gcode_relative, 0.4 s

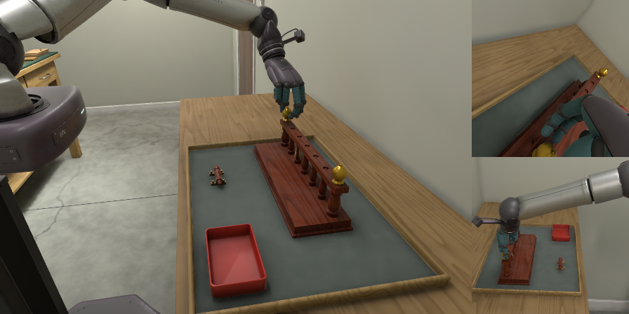R 644 152 992, 1 1 -100, 30 -95 -1, 33, tips 15 23 124, 24 71 125, 6 71 125, -10 40 66, -22 39 59. Base. Camera 393 -567 1265, 13 87 -48, 99 -16 -2

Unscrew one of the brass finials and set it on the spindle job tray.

G91 G1 X-0.3 Y-0.8 Z-0.1 A0.0 B-0.2 C-20.4 S23.0
M100 (thumb) -0.2 3.0 0.1
M100 (index) 0.0 -6.1 -0.1
M100 (middle) 0.0 -3.5 0.0
